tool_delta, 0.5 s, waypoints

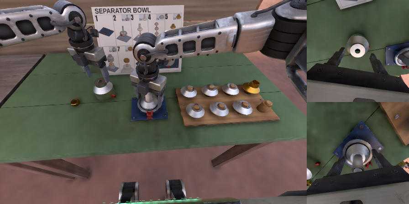R -17 369 303, 0 100 0, 89 0 -46, 82. L -225 321 387, 0 100 0, 93 0 -36, 76. Base. Head -3 52. Camera 424, 0 78 62, 100 0 0

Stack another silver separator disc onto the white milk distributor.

R500500465500500500499 B500500500 E500500
